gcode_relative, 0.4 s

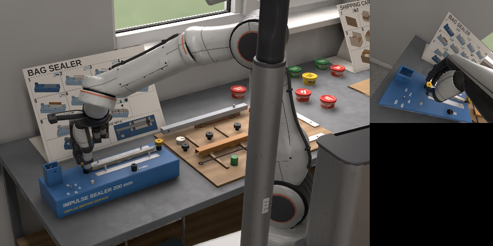R 524 326 102, -1 0 -100, 100 -5 -1, 15, tips 21 49 176, 34 85 178, 9 86 178, -14 60 80, -31 60 72. Base. Camera -729 631 887, 80 -39 -47, -43 -90 1

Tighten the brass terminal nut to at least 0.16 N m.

G91 G1 X1.0 Y0.3 Z0.0 A0.1 B-0.2 C-40.8 S0.3
